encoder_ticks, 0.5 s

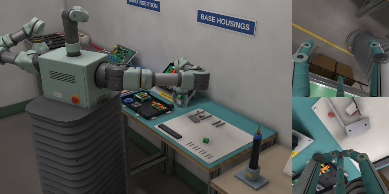R joints 81 60 -90 104 -128 101 14, 471 -344 851, 1 -1 -100, -100 0 -1, 7, tips 0 -11 146, 10 6 146, -10 6 146. L joints 113 97 -79 138 -128 151 -72, 220 421 1041, 0 0 -100, 56 -83 0, 142, tips 0 82 147, 71 -41 147, -71 -41 147. Torso joints 329. Base. Camera -1076 -988 1711, 78 44 -44, 48 -88 -2
2970,2725,1030,3232,589,3196,2202,7,0,-11,146,10,6,146,-10,6,146,3335,3148,1151,3621,597,3764,1233,142,0,82,147,71,-41,147,-71,-41,147,329,0,0,2048

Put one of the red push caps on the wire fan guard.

2957,2560,1043,3314,542,3249,2478,0,0,-4,143,1,1,141,0,0,141,3335,3149,1150,3622,598,3762,1234,142,0,82,147,71,-41,147,-71,-41,147,330,0,0,2048
